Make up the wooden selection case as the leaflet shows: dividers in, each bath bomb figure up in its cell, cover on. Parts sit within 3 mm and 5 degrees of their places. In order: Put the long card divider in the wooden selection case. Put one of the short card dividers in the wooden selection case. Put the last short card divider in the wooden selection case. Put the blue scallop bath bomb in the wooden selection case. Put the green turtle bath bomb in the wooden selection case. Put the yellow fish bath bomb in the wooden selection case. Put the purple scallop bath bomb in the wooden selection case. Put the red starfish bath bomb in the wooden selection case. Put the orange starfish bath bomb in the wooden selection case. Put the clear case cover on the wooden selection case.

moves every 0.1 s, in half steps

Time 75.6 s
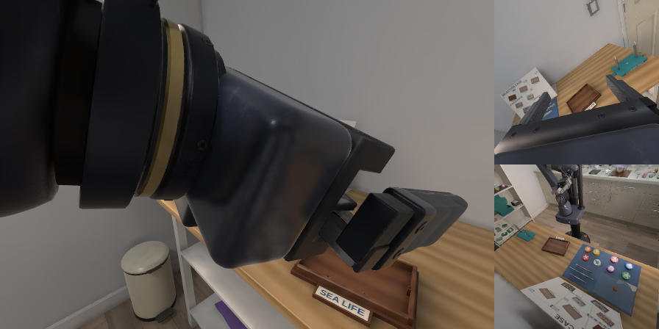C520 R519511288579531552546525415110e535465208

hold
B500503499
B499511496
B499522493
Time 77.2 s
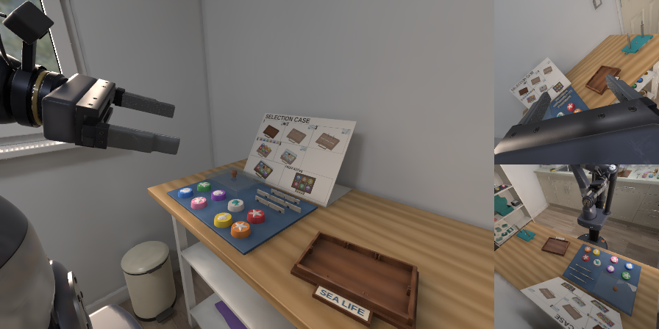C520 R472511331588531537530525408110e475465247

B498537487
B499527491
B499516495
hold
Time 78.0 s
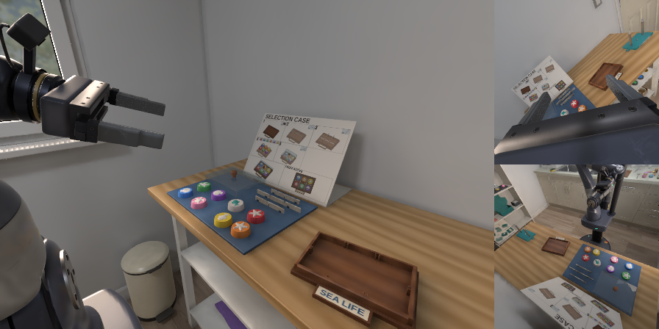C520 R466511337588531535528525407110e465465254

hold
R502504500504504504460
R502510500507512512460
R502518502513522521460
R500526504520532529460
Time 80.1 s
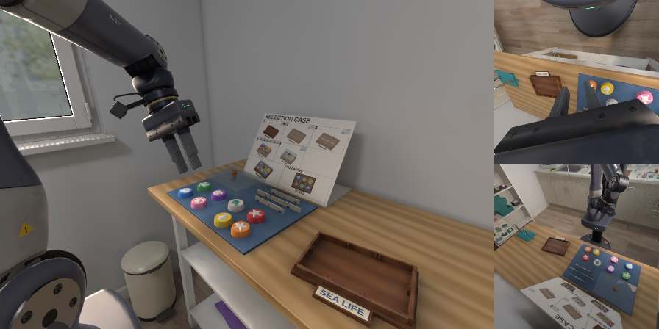C520 R469540360530594483420535549030e440455291

R526526568525562515500
R532526572523562515500
R535528580521564515500
R541530585521564515500
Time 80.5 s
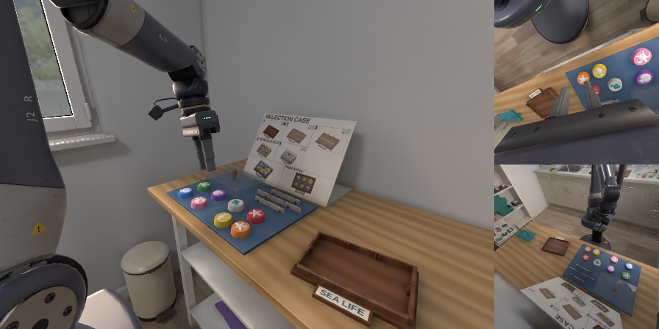C520 R476546377512599489450515585030e446458307

R547536589521564517500
R555540593521566517500
R559544594519566517500
R565548594517566517500
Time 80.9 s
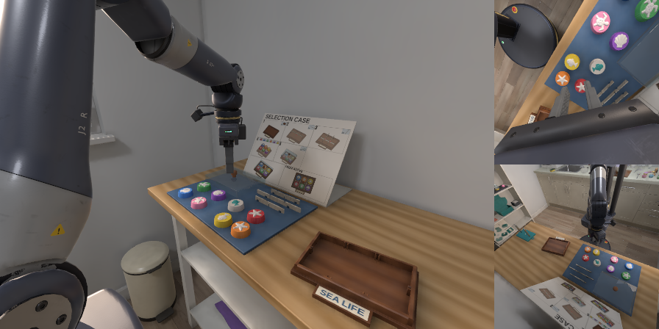C520 R488555397496600501497498600030e457465323

R571550588517564519500
R575554580517564519500
R578556573515564519500
R576554565515560521500
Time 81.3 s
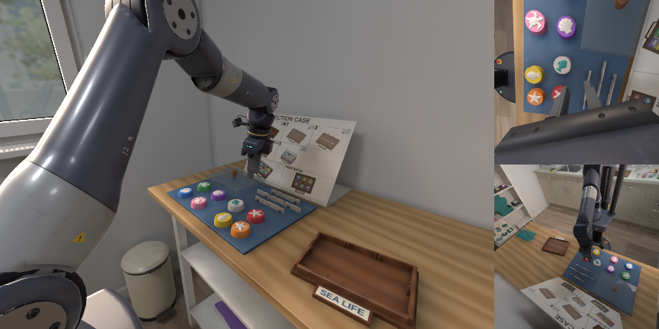C520 R504567415486598517546491589030e471478337

R569548552513552519500
R558538535509540515500
R539524522508528508500
R523514511506516504500
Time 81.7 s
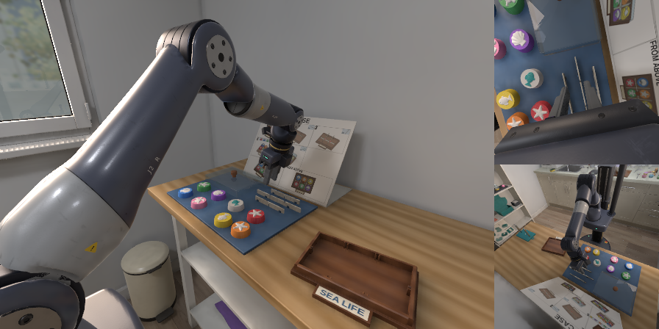C520 R517576424482594529572493569030e481489343

R510506505
R502502500500502500500
R498498498
hold
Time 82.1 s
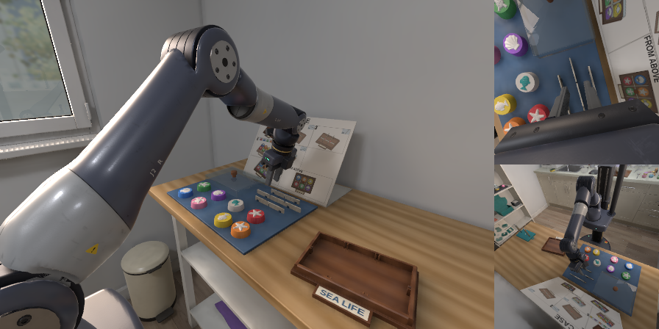C520 R518577425482594530575493566030e482490343

hold
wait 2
R498496496
hold
hold
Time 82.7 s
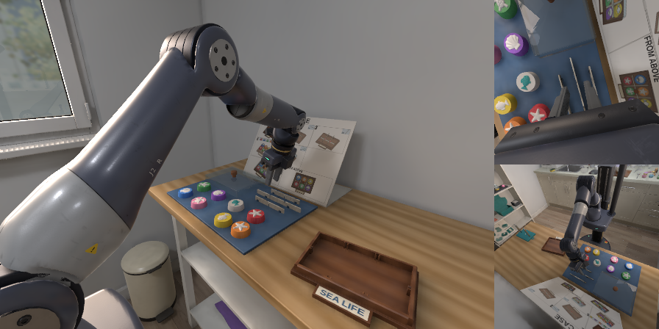C520 R518577424482594530574493567030e482490343

hold
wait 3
R504504492
R509514488
R515526481
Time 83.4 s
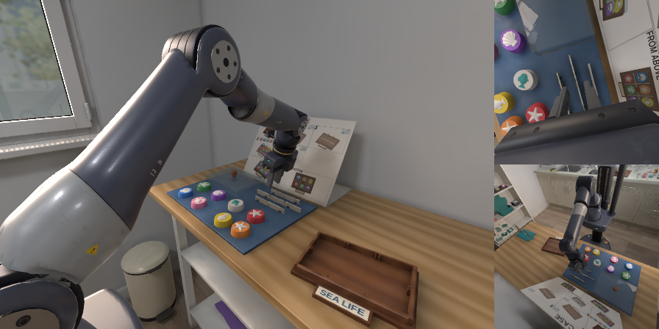C520 R519580423482594530574493567030e482490343

R517536477502502498484
R515540481
R509540488
R504532494
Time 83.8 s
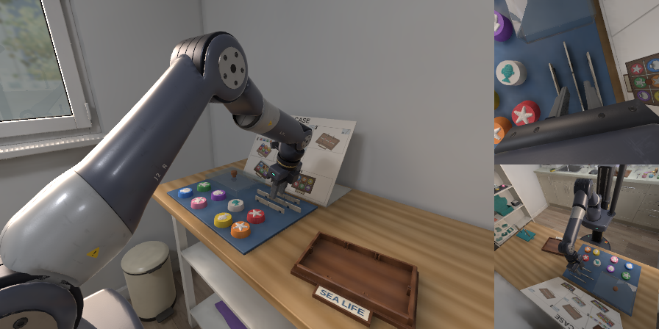C520 R522588420483593531575492566030e485492343

R502524496
R500516496
R500510498500500500479
R500504498
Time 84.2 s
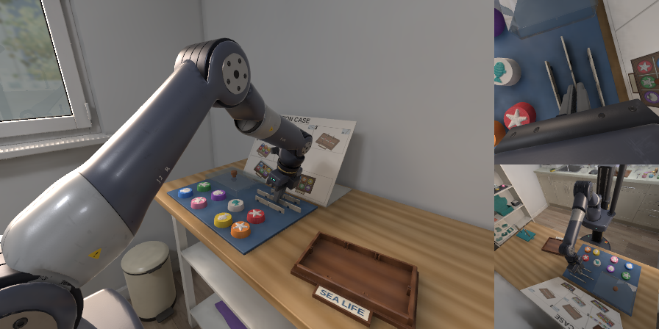C520 R522592420483594531575492566003e486494344

hold
hold
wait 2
R500488498
R500476496
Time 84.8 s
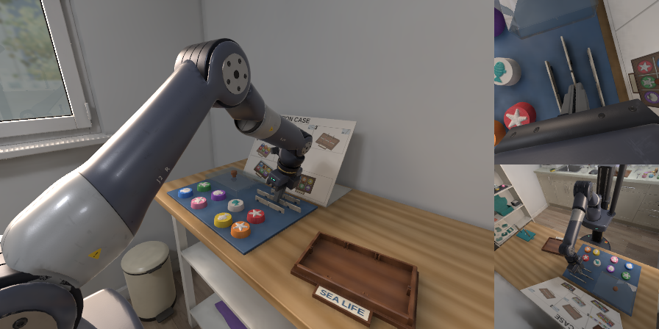C520 R522591420482594531575492566002e486494344

R503454488
R508438472498498500500
R524440437498494500500
R536452404498492502500
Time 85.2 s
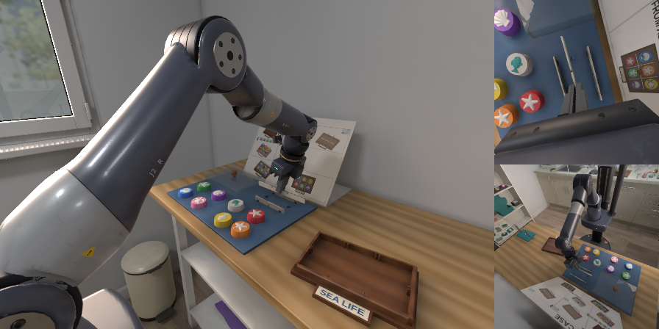C520 R525580413483594530573492567002e485487338

R545470384496492502500
R547486379496492502500
R547496379496490502500
R549498377494490502500
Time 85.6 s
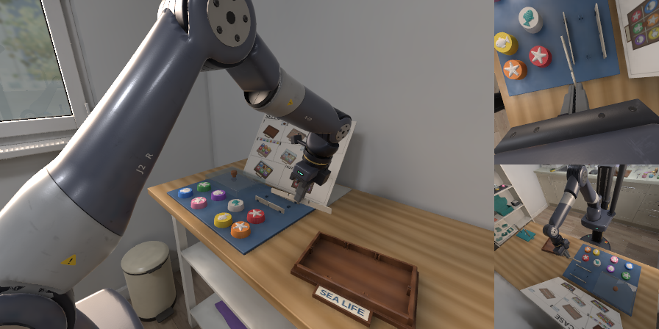C520 R535576388480594527569494572002e488480325

R547498377494490500500
R547500375494490500500
R547502379496490500500
R547508383496490502500
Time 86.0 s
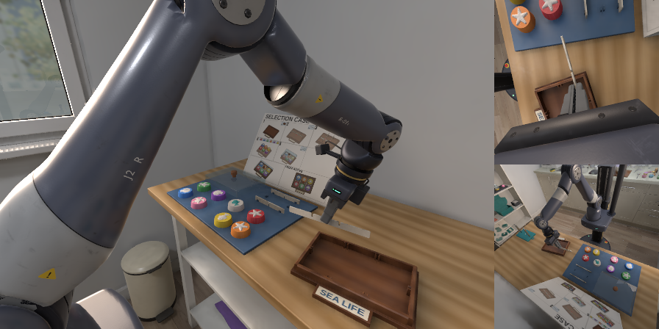C520 R546576361478595522564497577002e493478314

R542514394496494502500
R535520414496496500500
R521524447
R510522473
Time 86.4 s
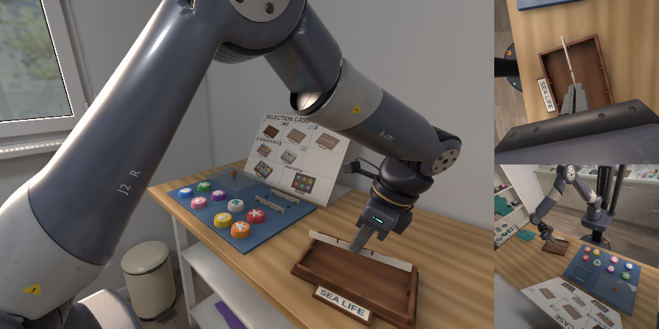C520 R553581343476595519561499579002e498480307

R503514490
hold
R498498500500498500500
hold
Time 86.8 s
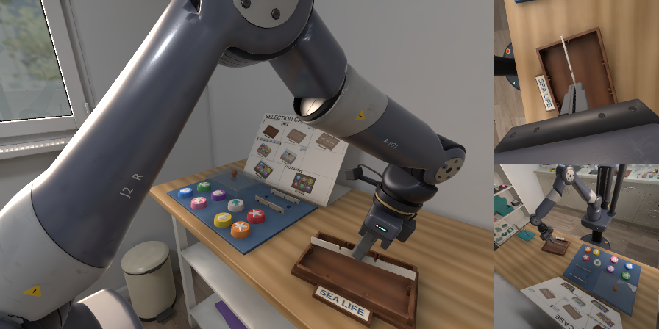C520 R554583342476595519560499580002e499481307

hold
hold
hold
hold
R498500500
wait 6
R500500500
R500506500
R500510500
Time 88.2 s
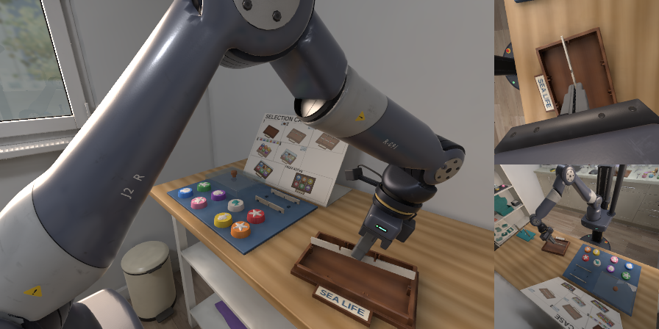C520 R554583342476595519560499580002e500482307

R500510500
R502510500
R500508500
R500508500
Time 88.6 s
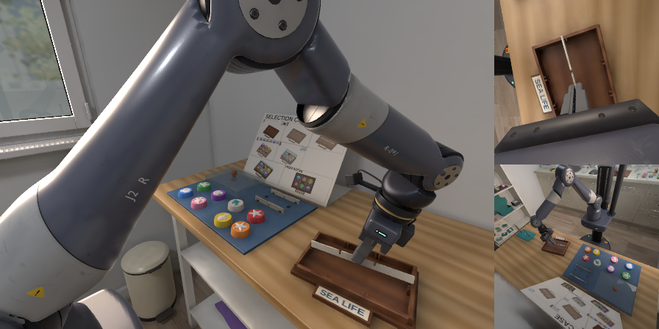C520 R554586342476595519560499580002e501483307

R500508500
R500508500
R496506500
R494504502
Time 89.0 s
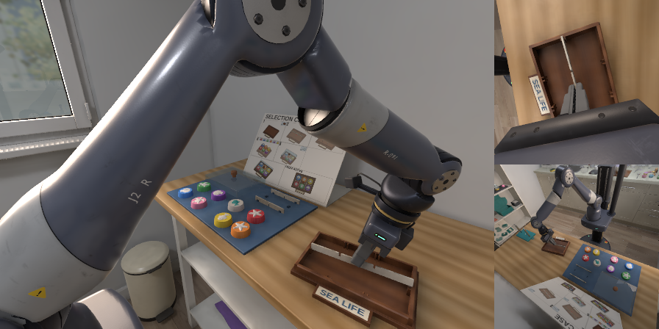C520 R554588342476595519560499580002e502484308

R494502502
R496504500
R498506500
R498508500
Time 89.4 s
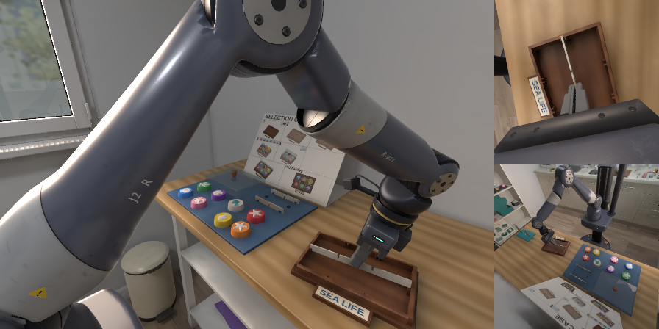C520 R554589343476595519560499580002e502484308

R498508500502500500500
R498508498504500502500
R498510498
R500510500502500502500
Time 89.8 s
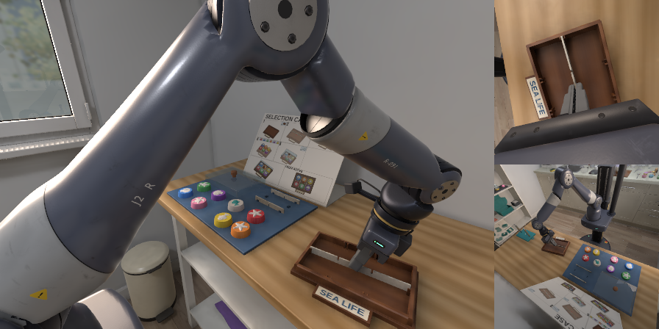C520 R554591342475595520560499580002e503485308

R500510500502500502500
hold
R498498500500500500500
hold
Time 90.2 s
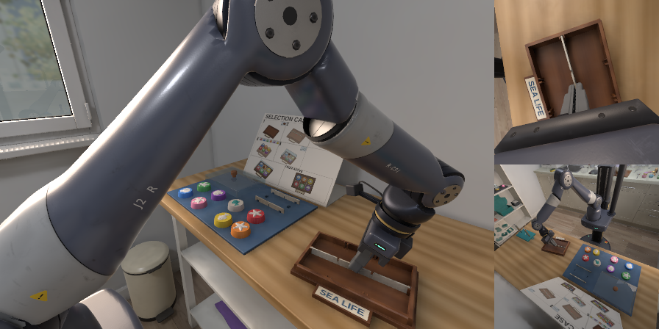C520 R554591343474594521560499580002e504486308

hold
R498500498
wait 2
R500500498498500500512
hold
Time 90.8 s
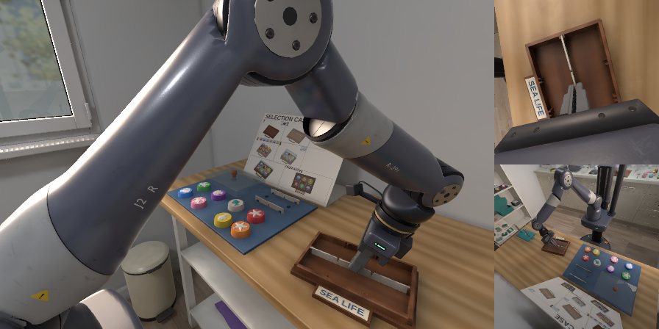C520 R554592343474594521560499580008e504486308

hold
R498498500500500498500
hold
R498490498
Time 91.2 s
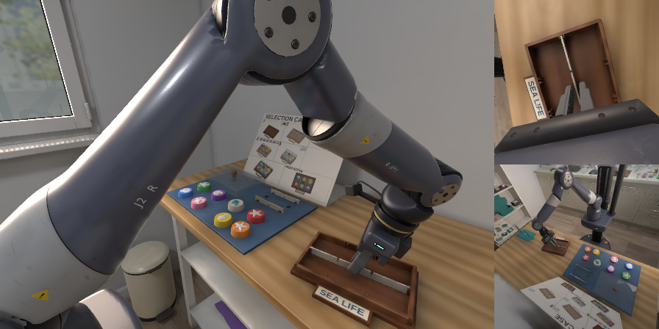C520 R554591343474594521560499580014e504486308

R498480498500500500516
R494460508500502500500
R487440521
R469440550502504498500
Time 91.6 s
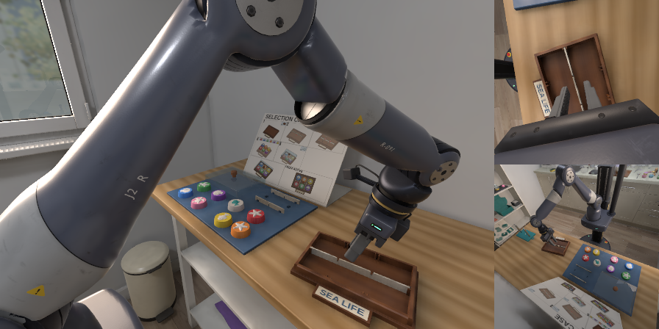C520 R552582346475594521561499579030e500482308

R449454583502506498500
R438472605502508498500
R436486610502510498500
R438496609504510498500
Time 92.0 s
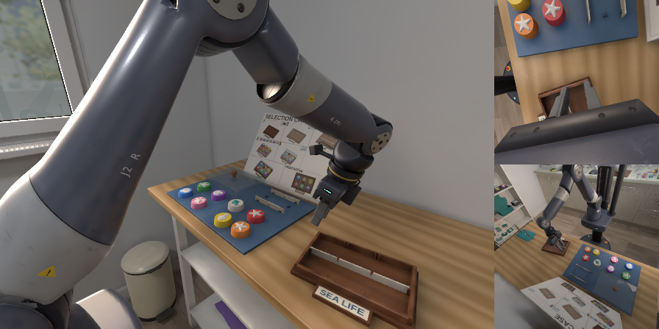C520 R539577369478595524566497575030e491477315

R436500608504508498500
R436500610504508498500
R435500612504510498500
R438502611504510498500
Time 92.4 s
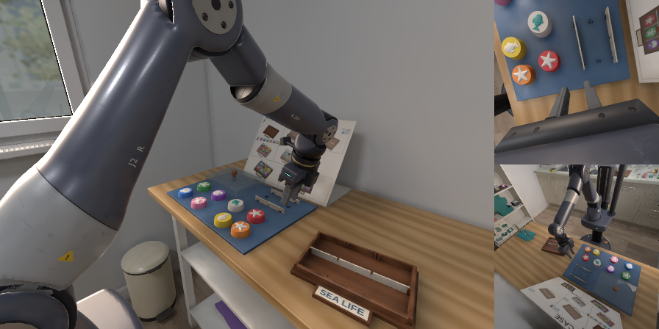C520 R525577394481594527571494570030e484478326

R438504609502508498500
R442510599502508498500
R451516581502506498500
R467520556502504498500
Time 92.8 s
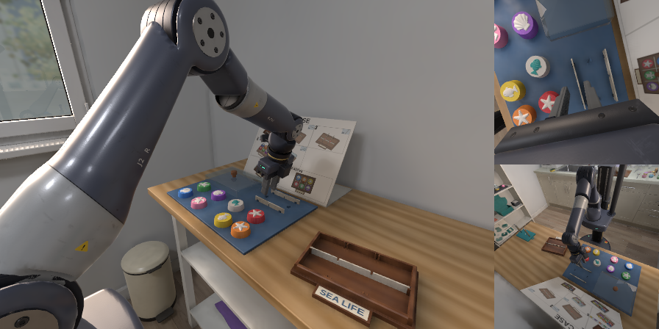C520 R513580414483594529574493567030e479482337

R482520529
R495512510
R498504500502500500500
hold
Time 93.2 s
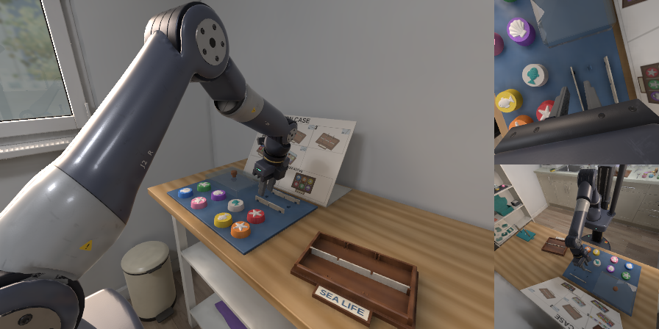C520 R512583417484594530575492566030e478484340

R500498498
R500500498500500500484
R500504498
R500512498
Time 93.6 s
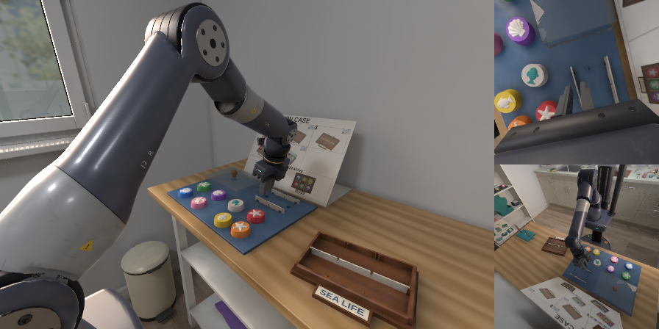C520 R512584417484594529575492566014e478484340

R500522498
R500532496
R500532496
R500526498
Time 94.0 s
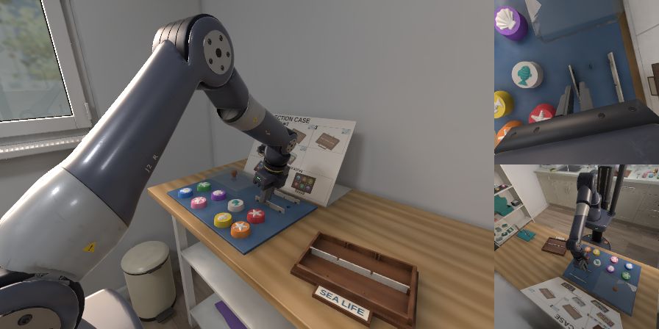C520 R512591417484594529575492566014e480487342

R498516498
R498510498502500500486
R500506498
hold
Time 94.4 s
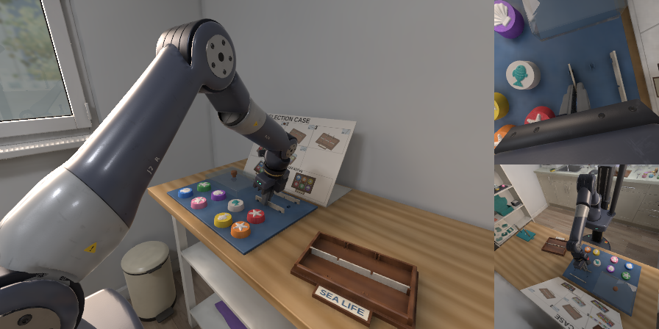C520 R512593416483594530575492566003e481488342

hold
hold
hold
R500488498
R502476498500502498500
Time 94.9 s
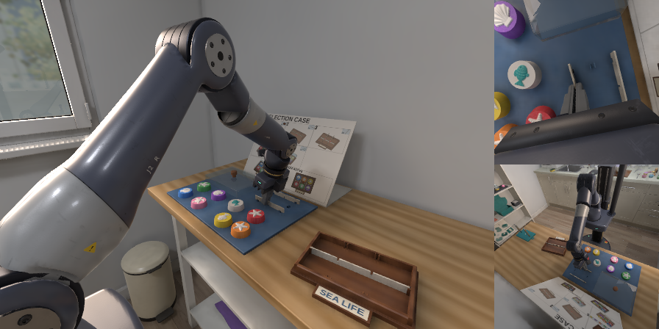C520 R512592416484594530575492566002e480488342

R507458488500506500500
R513448475498514500500
R531452444498530500500
R547462415498546500500
